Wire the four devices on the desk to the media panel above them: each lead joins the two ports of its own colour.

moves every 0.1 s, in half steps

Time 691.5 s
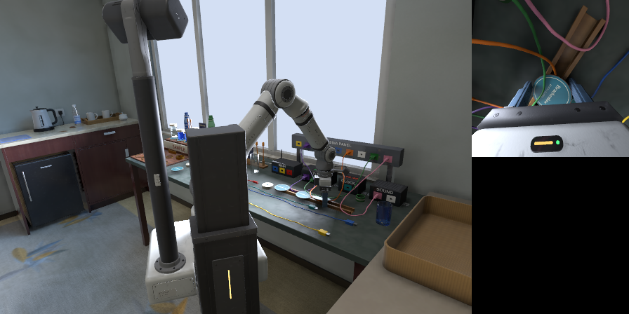C517 R587653546503600505477505403075e531526510

hold
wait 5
R500500500
hold
R500498500
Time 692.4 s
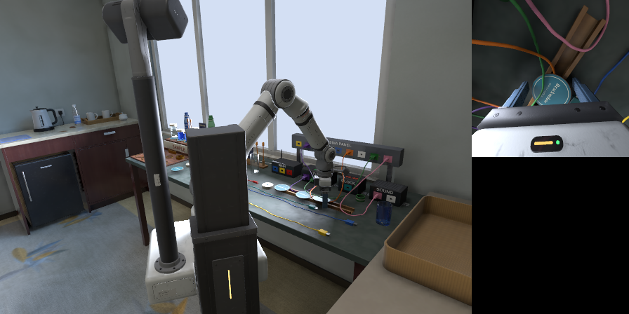C517 R587653546503600504477505403089e532526510

R500480500497500500500
R500460500496500498500
R498444501495500497500
R499440498493500495500
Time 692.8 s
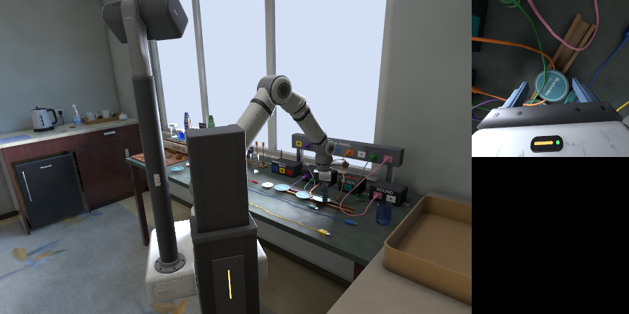C517 R587645546505600502477503403089e528523509

R500446500493500495500
R500458500495500497500
R500476500
hold
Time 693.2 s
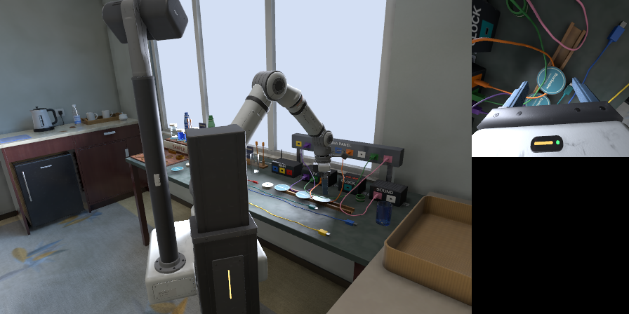C517 R587637546507600499477500403089e524519508

hold
hold
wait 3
R504482486499508496460
R510464467498516491460
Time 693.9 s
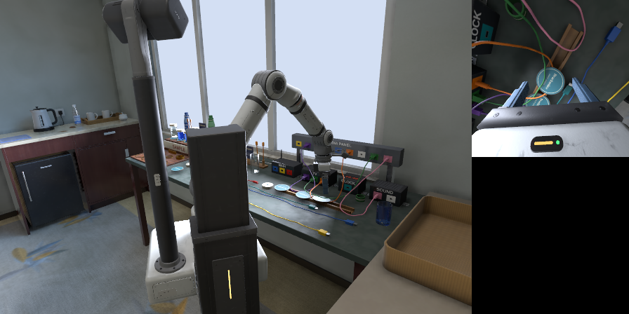C517 R588635544509600498474500404085e523518507

R517458438494524487460
R524470417493528485460
R530492405492532483460
R532508401492534483467
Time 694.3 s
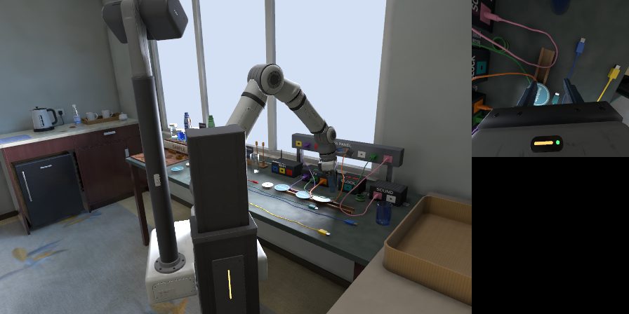C517 R593631528518598491455500411049e520513500

R530520400491534482500
R529526401489532483500
R525528412489530486500
R523530426491526489500
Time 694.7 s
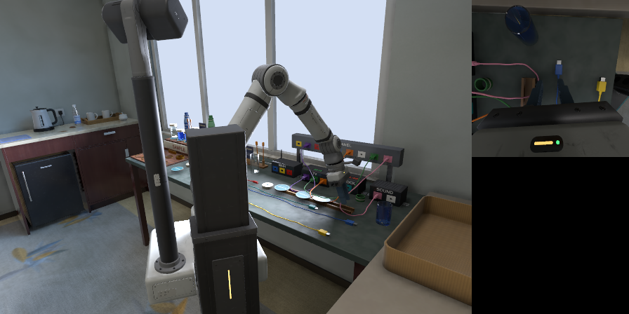C517 R598636509525595479436500423029e523514495

R518532445493520491500
R512530460494514492500
R507520479495508497500
hold
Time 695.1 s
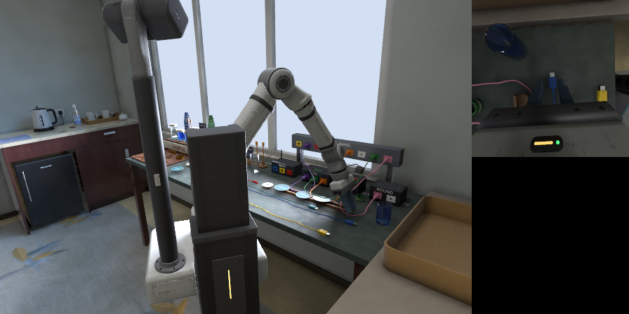C517 R600641502526593474430500429029e528517495

hold
hold
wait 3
R497520500
R494540499
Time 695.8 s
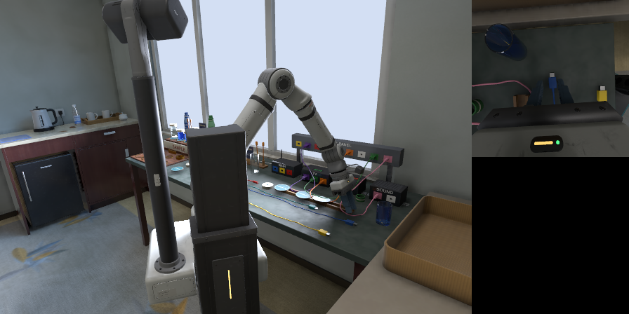C517 R600642502526593473430500429029e528517495

R493552501500502500500
R496548501
R497538500
R499528498
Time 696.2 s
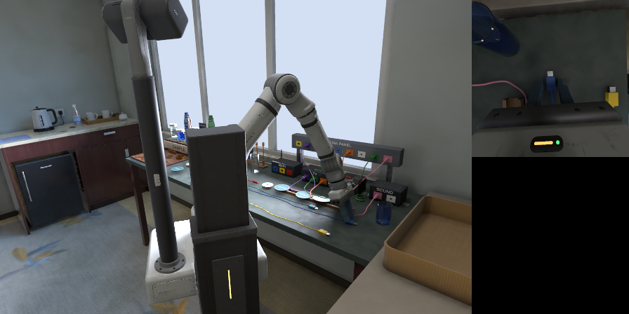C517 R599652502526593473429499430029e533522497

R500514500
hold
hold
R500500500500500500480
hold
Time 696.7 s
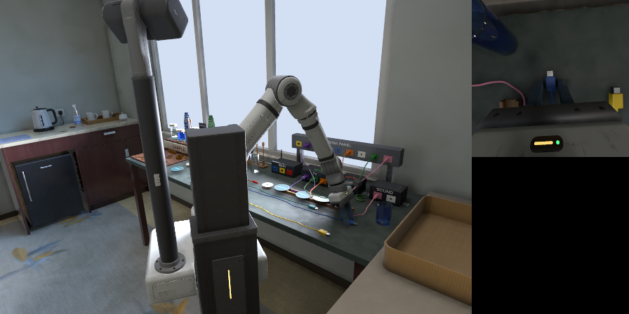C517 R599654502526593473429500429029e534523498

hold
hold
hold
hold
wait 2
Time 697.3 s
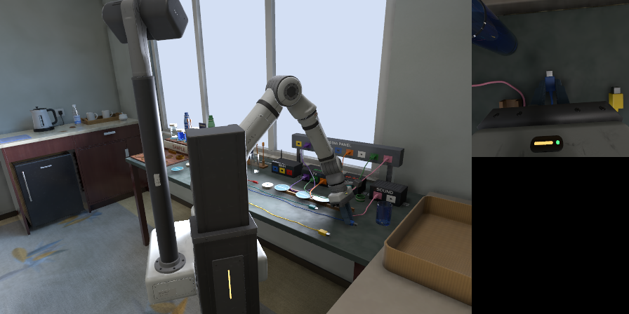C517 R599654502526593473429500429019e534523498

R500472503500496500500
R501442507500492500500
R501412514500482500500
R503400523500474500500
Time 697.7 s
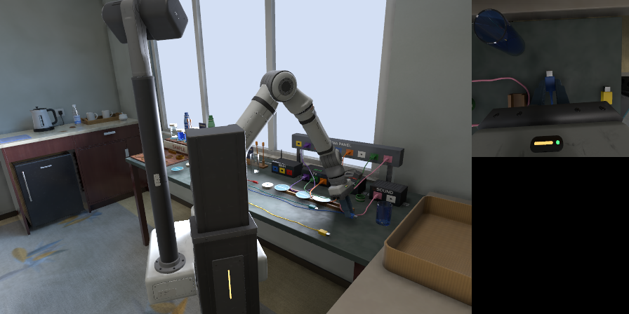C517 R599644503528593475434500425019e528518496

R504392528500468500500
R504388528500468500500
R504388528500468500500
R505388529500468500500
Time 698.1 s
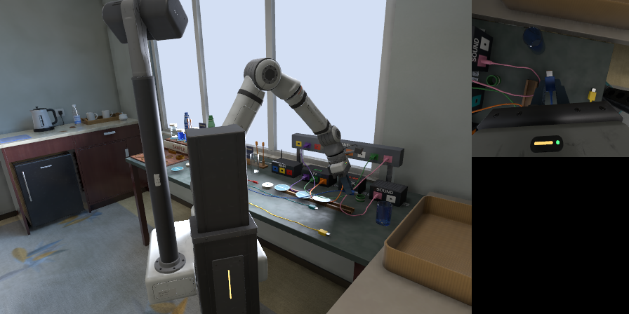C517 R600622509533593482452500412019e515508491

R505390529500468500500
R505390529500468500500
R506392533500468500500
R506400543500466500500
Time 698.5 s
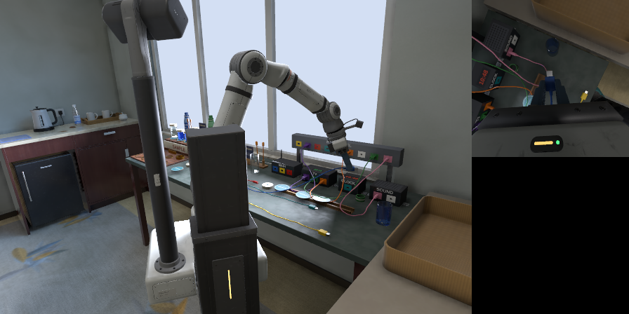C517 R601599515536593490473500404019e504502487

R510432571500466500500
R511468598500466500500
R514494614498466501500
R516500617500466500500
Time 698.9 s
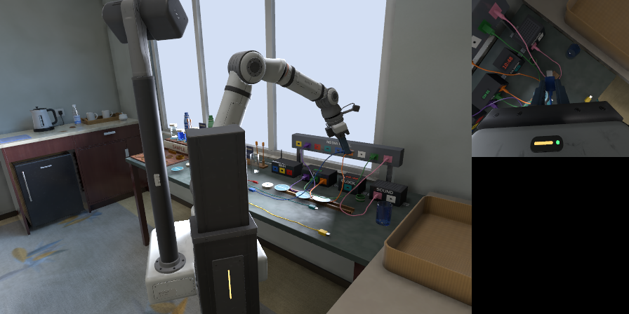C517 R603590532537593498496499400019e505504491

R515500616502468499500
R515500616502468499500
R513500617500468500500
R515500616500466500500
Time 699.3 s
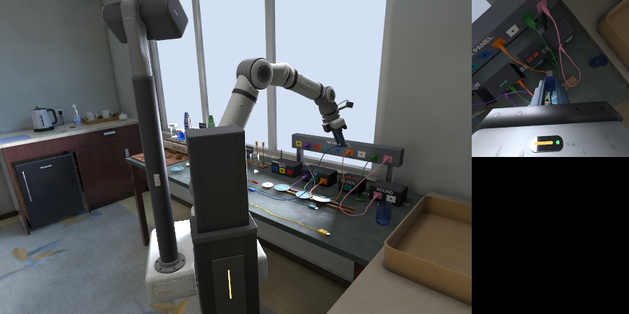C517 R607590556537593506519499402019e512509501

R515500616501466502500
R515500616503468500500
R515502616502468499500
R514508611502466499500
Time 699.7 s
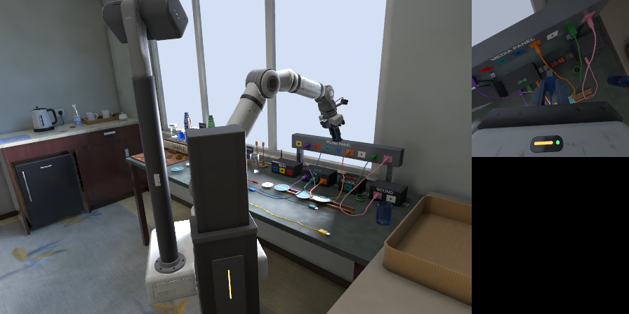C517 R610590579534593515541500409019e519519513

R511536595502466499500
R510566574500466500500
R507582551500470500500
R505580532502474499500
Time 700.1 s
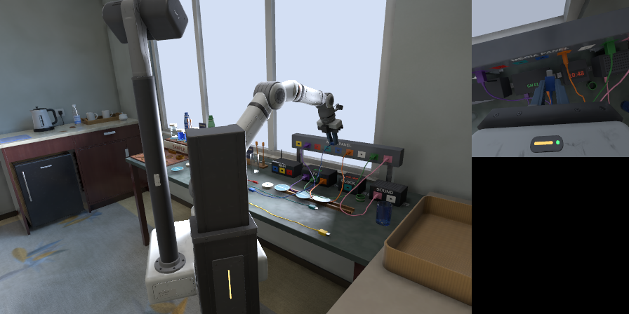C517 R612601596529593522561500421019e526530522

R502568519502480499500
R500554510500486500500
R501532504
hold
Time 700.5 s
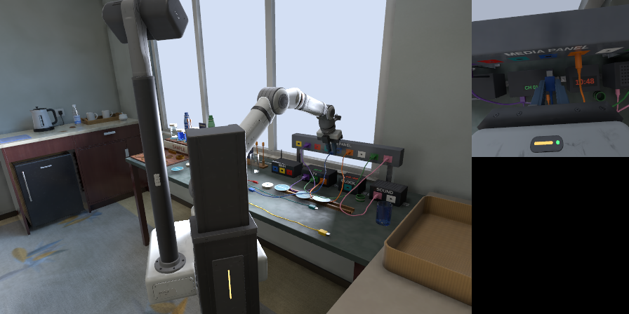C517 R612613599527593525569500428019e529534524

hold
hold
hold
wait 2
R509498508
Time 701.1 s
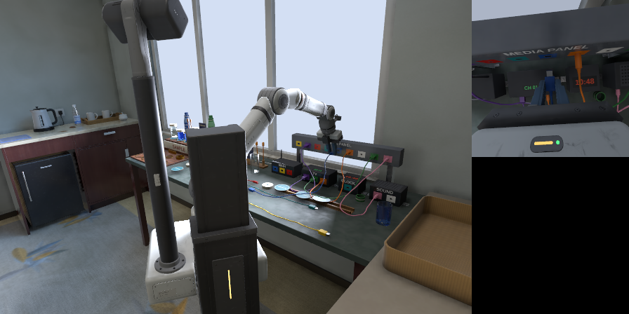C517 R613613598527593525569500428019e529534524

R518498516
R522502521
R519502518
R515500516
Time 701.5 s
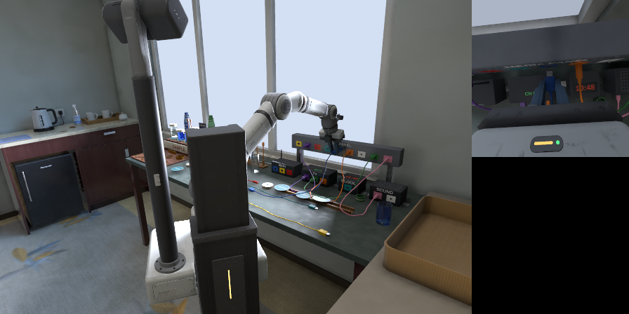C517 R617613602527593525569500427019e532539527

R516498513
R514500514
R514498514
R517502515502500499500
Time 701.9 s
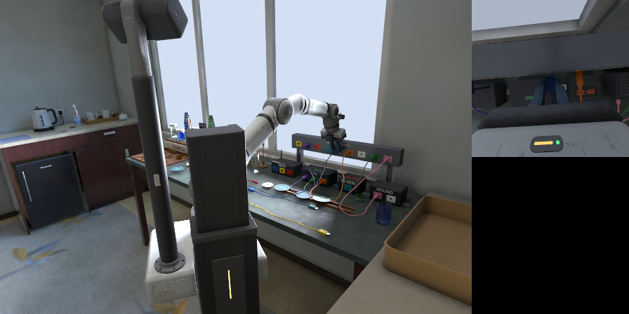C517 R619613605527593525569500428019e534544529

R517502515503500498500
R518502516
R519504518505500496500
hold
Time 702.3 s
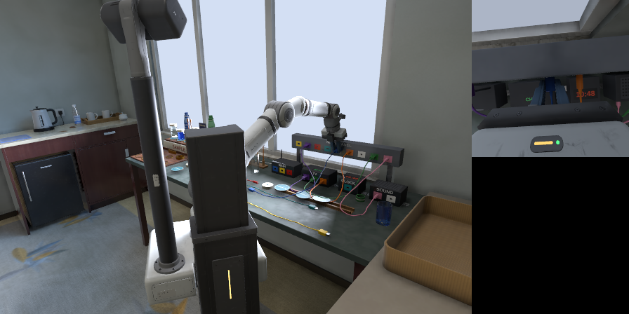C517 R620613606526593526569500428019e536548530

hold
R508502507
R499500498503500495510
R498500497
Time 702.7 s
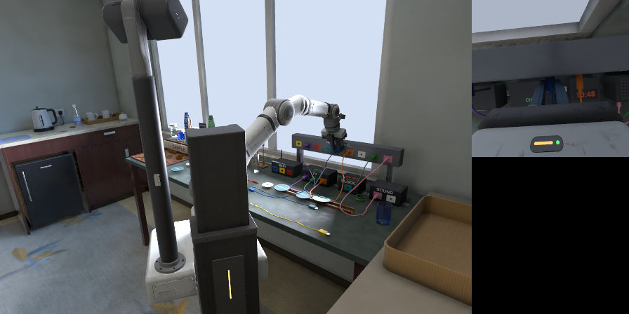C517 R620613605528592526569500428023e535545529

hold
hold
R497494500
R488474494500498500500
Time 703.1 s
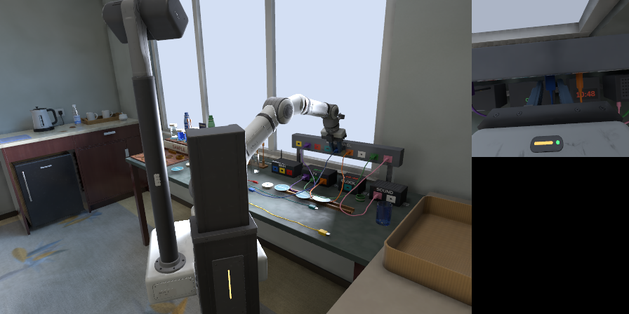C517 R619612605528592527569500428029e534544529

R476454489500494500500
R452452487500482500500
R427468489500470500500
R409492488498462501500
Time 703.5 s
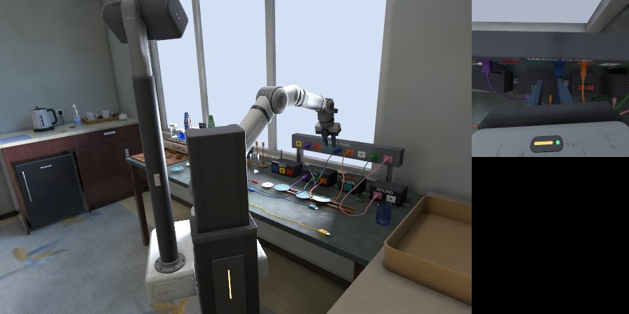C517 R608604603524592531579500439029e528533524

R402510488498460501500
R402524488498460501500
R403532490501460502500
R405534489501460502500
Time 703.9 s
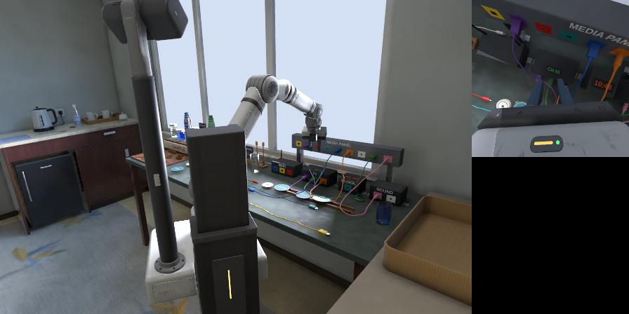C517 R588609601514592536593500463029e519522520

R405536489498460501500
R403534490498460501500
R405536489498460501500
R405534489500460500500
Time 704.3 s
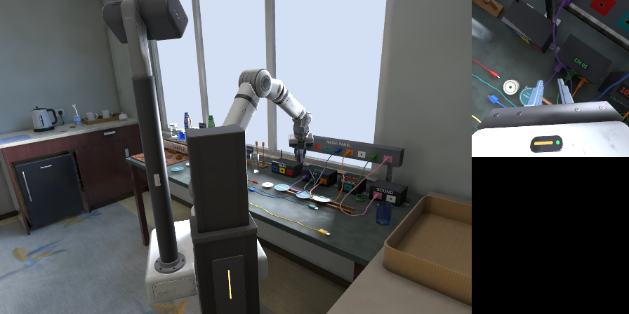C517 R569617599504592538600500491029e512517517

R403534487500460500500
R403534487500460500500
R403536487498460501500
R405536489498460501500
